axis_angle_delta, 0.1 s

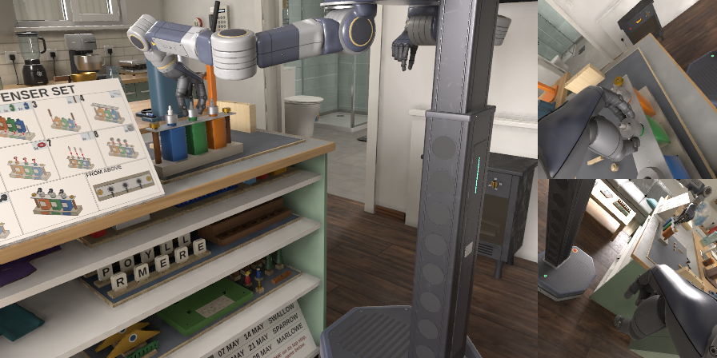R 270 -438 1094, 0 0 -100, -4 100 0, 18, tips 15 24 124, 15 70 126, 7 43 74, -10 40 66, -21 39 59. L 453 407 1038, -1 0 -100, -10 99 0, 29, tips 14 -24 124, 24 -67 125, 6 -68 125, -10 -43 56, -22 -42 51. Base. Camera -574 1143 1247, 67 -67 -32, -71 -70 -3

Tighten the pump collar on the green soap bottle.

right position: 0.0 0.0 0.0; gripper: 1.8; thumb: 0.0 0.0 0.0; index: 0.0 0.0 0.0; middle: 0.0 0.0 0.0; ring: 0.0 0.0 0.0; little: 0.0 0.0 0.0
left position: -0.1 0.1 0.0; rotation: 0.01 -0.01 1.00 25.3; gripper: 3.5; thumb: 0.0 0.3 0.0; index: 0.0 -0.4 0.0; middle: 0.0 -0.4 0.0; ring: 0.0 0.0 0.0; little: 0.1 0.1 0.1
base: 0.0 0.0 0.0
